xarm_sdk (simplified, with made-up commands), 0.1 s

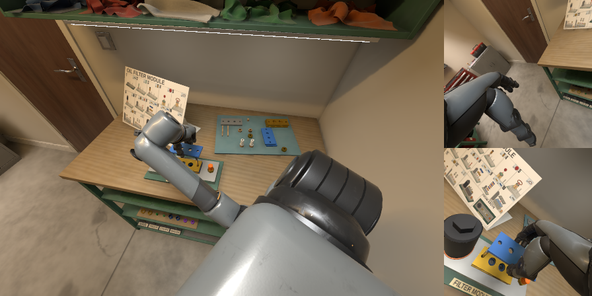R 493 -281 151, 1 0 -100, 48 -88 1, 48, tips 17 14 124, 26 79 125, 6 80 124, -14 42 56. L 542 273 254, 0 0 -100, -100 0 0, 96, tips 17 13 122, 29 -106 123, 6 -107 125, -18 -107 121. Base. Head -48 48. Camera 103 -57 624, 45 -50 -74, -74 -67 0
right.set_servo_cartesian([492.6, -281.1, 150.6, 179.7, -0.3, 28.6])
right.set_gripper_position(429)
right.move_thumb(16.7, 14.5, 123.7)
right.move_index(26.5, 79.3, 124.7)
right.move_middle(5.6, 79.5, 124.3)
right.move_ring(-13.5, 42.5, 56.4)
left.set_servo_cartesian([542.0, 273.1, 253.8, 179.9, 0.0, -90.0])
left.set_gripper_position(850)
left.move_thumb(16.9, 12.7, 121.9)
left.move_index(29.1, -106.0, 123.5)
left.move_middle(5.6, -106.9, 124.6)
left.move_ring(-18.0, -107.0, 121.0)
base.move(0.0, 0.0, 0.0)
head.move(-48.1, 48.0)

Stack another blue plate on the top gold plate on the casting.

right.set_servo_cartesian([495.9, -271.5, 141.8, 180.0, -0.4, 31.1])
right.set_gripper_position(299)
right.move_thumb(18.7, 37.1, 120.0)
right.move_index(25.6, 68.2, 123.4)
right.move_middle(5.6, 69.6, 122.1)
right.move_ring(-13.5, 42.5, 56.3)
left.set_servo_cartesian([541.9, 272.2, 254.3, 179.9, 0.0, -90.0])
